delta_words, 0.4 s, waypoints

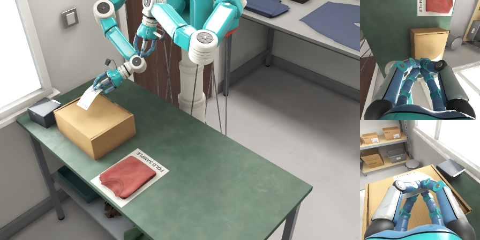R -397 1031 1448, -87 35 -35, -3 67 75, 0, tips 0 -7 121, 7 0 122, 0 6 122, -6 0 122. L -176 847 1423, -29 94 -17, 4 -16 -99, 5, tips 0 9 123, 9 0 124, 0 -9 123, -9 0 123. Base. Camera 1257, -2 64 76, 100 3 0

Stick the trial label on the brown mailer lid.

R left 2 down 20 near 6 tipleft 1t500506497i488503492m500485491r519503487 L right 0 tipaway 0 close 1t500500500i500500500m500500500r499500501 B500500500
